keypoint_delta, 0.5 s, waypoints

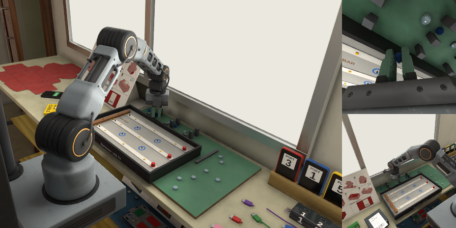R -23 618 1172, 0 100 1, 100 0 -2, 14. Base. Camera 698, 3 47 88, 100 -6 0

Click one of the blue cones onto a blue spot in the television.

R430506438513500498486500499 B500500500
